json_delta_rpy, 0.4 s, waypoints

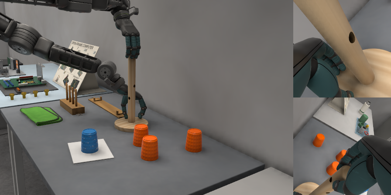R 640 -75 1099, 4 1 -100, -14 -99 -2, 21, tips 17 31 124, 22 67 126, 4 68 125, -13 61 122. L 667 -47 833, -2 -10 -99, -88 47 -3, 42, tips 15 -17 124, 21 -76 126, 4 -74 125, -13 -76 122. Base. Camera 7 -1094 1262, 55 79 -27, 82 -56 2

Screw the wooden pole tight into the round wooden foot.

{"right": {"position": {"x": -3.8, "y": -0.2, "z": -2.0}, "rotation": {"roll": -0.2, "pitch": -0.1, "yaw": -0.8}, "grip": 0.06, "thumb": {"thumb_x": 1.7, "thumb_y": 27.4, "thumb_z": -11.3}, "index": {"index_x": -1.6, "index_y": -18.1, "index_z": -5.9}, "middle": {"middle_x": 1.1, "middle_y": -9.2, "middle_z": -3.2}, "ring": {"ring_x": 0.0, "ring_y": -0.1, "ring_z": 0.0}}, "left": {"position": {"x": -13.1, "y": 7.7, "z": -23.2}, "rotation": {"roll": 0.7, "pitch": 2.0, "yaw": 0.0}, "grip": 0.51, "thumb": {"thumb_x": -4.2, "thumb_y": 0.8, "thumb_z": 0.1}, "index": {"index_x": 0.0, "index_y": 0.1, "index_z": 0.0}, "middle": {"middle_x": -1.1, "middle_y": -11.9, "middle_z": 4.9}, "ring": {"ring_x": 0.0, "ring_y": 0.2, "ring_z": 0.0}}, "base": {"forward": 0.1, "left": 0.0, "turn_left": 0.0}}
